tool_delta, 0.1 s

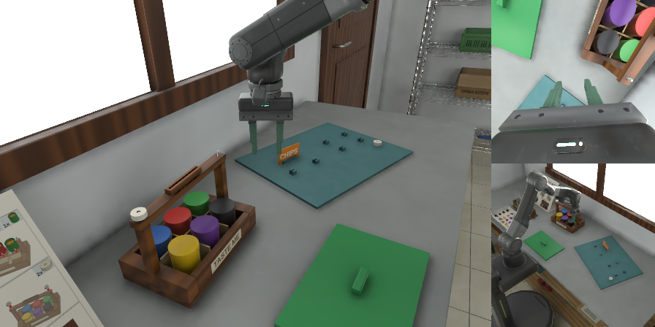R 30 330 674, 0 100 -1, -100 0 9, 43. Base. Camera 526, -3 48 88, 100 5 0

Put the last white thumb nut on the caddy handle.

R451455512501499496500 B500500500
